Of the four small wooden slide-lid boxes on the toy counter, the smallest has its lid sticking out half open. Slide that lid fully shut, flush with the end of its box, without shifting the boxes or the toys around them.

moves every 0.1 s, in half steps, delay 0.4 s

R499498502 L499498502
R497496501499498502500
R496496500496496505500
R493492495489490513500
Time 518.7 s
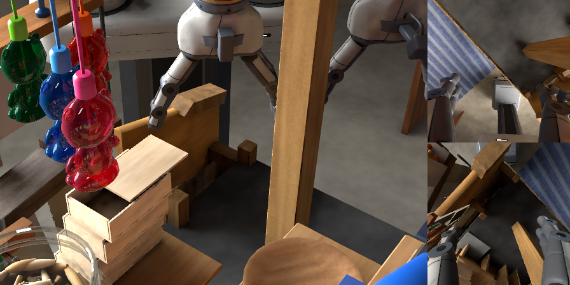C538 R504624419500600500599500514126t500425646i512574647m488574647e494572440 L550619421500600500401500485126t500575645i512426647m488426647e546568443

R492490493484484520500
R495486492481480521500
R500484489478476519500 L499496502
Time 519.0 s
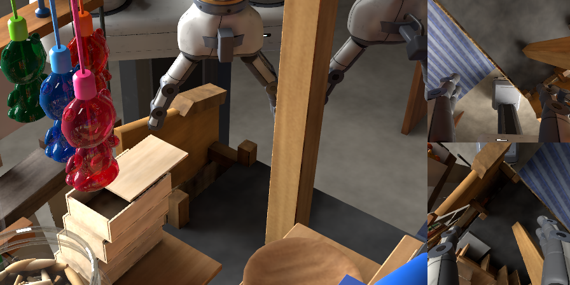C538 R504624419499600500599501515126t500425646i512574647m488574647e494572440 L550619421500600501401500485126t500575645i512426647m488426647e546568443

R504482491475472516500
R505482493475472516500
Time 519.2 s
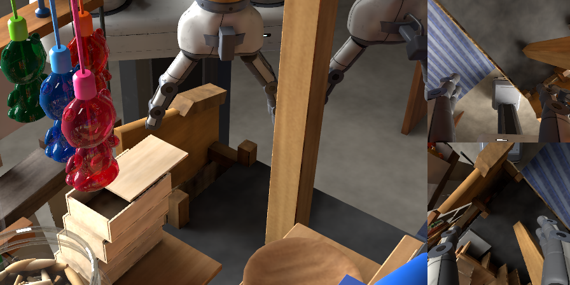C538 R503623418496600497598505518126t500425646i512574647m488574647e495572441 L550619421500600501401500485126t500575645i512426647m488426647e546568443

R503480497475472516500
R501480496474472518500
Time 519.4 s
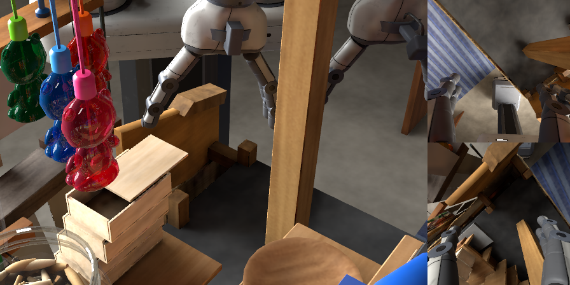C538 R502622417489599490596514524126t500425646i512574647m488574647e498571444 L550619421500600501401500485126t500575645i512426647m488426647e546568443

R499480497476474519500
R500478496476476519500
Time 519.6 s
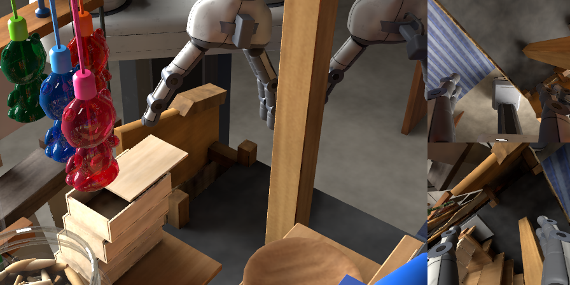C538 R502621415484597480592522532126t500425646i512574647m488574647e501571448 L550619421500600501401500485126t500575645i512426647m488426647e546568443

R499476491475476520500
R499478485477474521500
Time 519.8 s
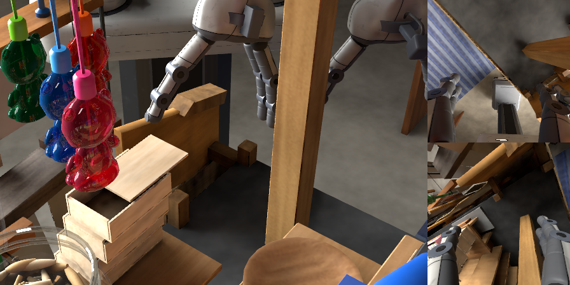C538 R503619414481593470587530539126t500425646i512574647m488574647e502572453 L550619421500600501401500485126t500575645i512426647m488426647e546568443

R497480475476476523500
R489484462474478522500
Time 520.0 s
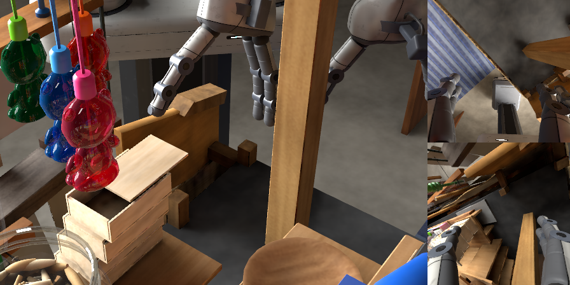C538 R503617414479589460581539544126t500425646i512574647m488574647e503573458 L550619421500600501401500485126t500575645i512426647m488426647e546568443

R481488450475484520500
R475490441476488517500
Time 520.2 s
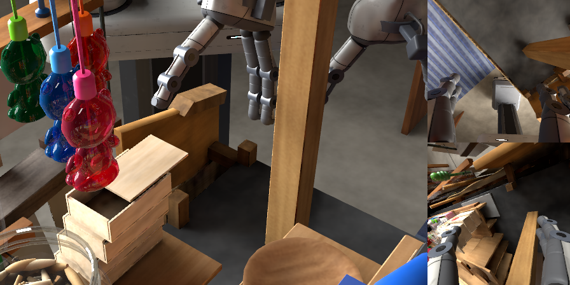C538 R503614412476583450574549547126t500425646i512574647m488574647e504574462 L550619421500600501401500485126t500575645i512426647m488426647e546568443

R480494447483492511500
R484496464490496505500
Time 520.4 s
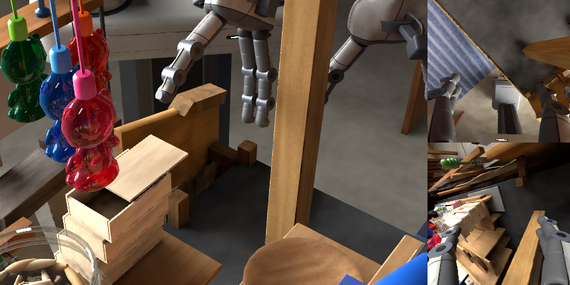C538 R503613409475577441565558549126t500425646i512574647m488574647e505575464 L550619421500600501401500485126t500575645i512426647m488426647e546568443

R492496482
R498496495
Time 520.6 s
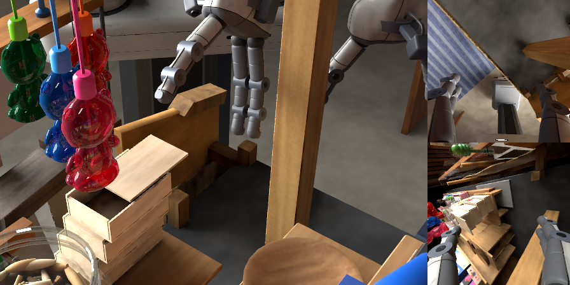C538 R501611404473569433557567547126t500425646i512574647m488574647e504578464 L550619421500600501401500485126t500575645i512426647m488426647e546568443

R499496502498500499500
hold
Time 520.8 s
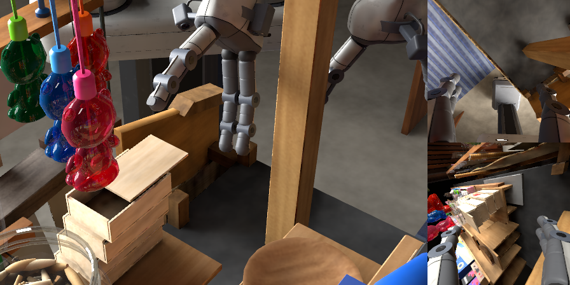C538 R499611397473564428552573544126t500425646i512574647m488574647e503581461 L550619421500600501401500485126t500575645i512426647m488426647e546568443

hold
R496504488
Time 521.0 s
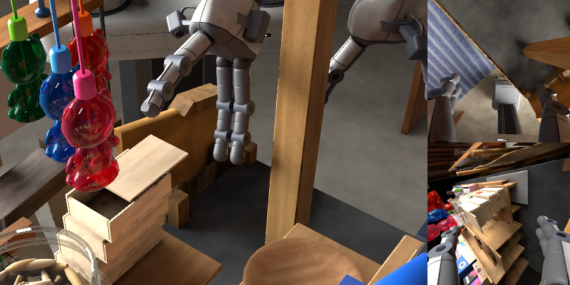C538 R498611395473562426552574543126t500425646i512574647m488574647e502581460 L550619421500600501401500485126t500575645i512426647m488426647e546568443

R492516465
R489526457
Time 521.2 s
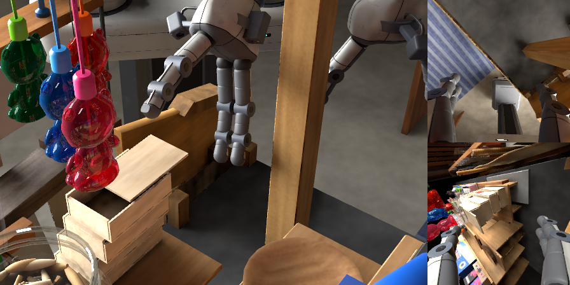C538 R498611395473562426552574543126t500425646i512574647m488574647e502582460 L550619421500600501401500485126t500575645i512426647m488426647e546568443

R487534467
R491540484
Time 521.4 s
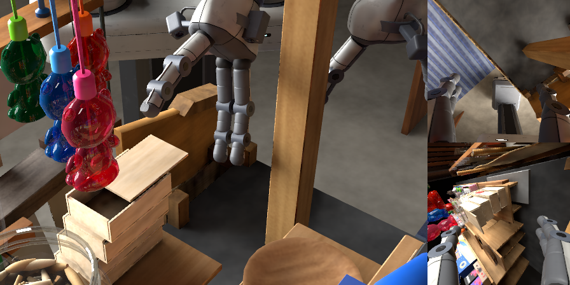C538 R498611395473562426552574543126t500425646i512574647m488574647e502582460 L550619421500600501401500485126t500575645i512426647m488426647e546568443

R496548494
R499550497
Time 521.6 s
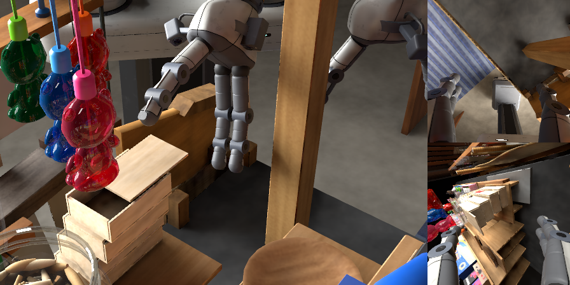C538 R497612391473562426552574543126t500425646i512574647m488574647e501583457 L550619421500600501401500485126t500575645i512426647m488426647e546568443

R497558497
R488548487t500513506
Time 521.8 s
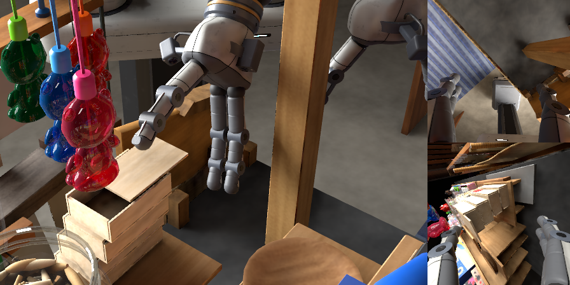C538 R496616387473562426552574543126t500425646i512574647m488574647e500586453 L550619421500600501401500485126t500575645i512426647m488426647e546568443

R477530472t500522511
R467518462t500529515
